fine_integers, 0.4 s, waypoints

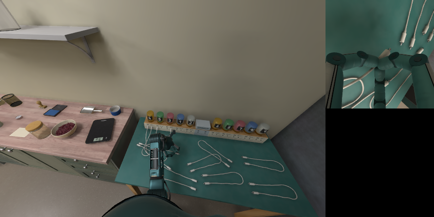R 403 -250 53, -38 -45 -81, -92 25 30, 1, tips 0 -10 137, 4 2 134, -10 6 137. Base. Head -23 43. Camera 107 -32 801, 68 -28 -68, -39 -92 0
40267,-24967,5299,16149,-19318,1390,69,0,-1026,13723,405,234,13408,-953,550,13709,0,0,0,-3978,7480

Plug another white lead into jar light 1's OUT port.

42107,-27074,6201,18680,-16897,2432,563,0,669,12316,-1283,-759,11811,1048,-650,11707,-9,0,1,-3976,7480
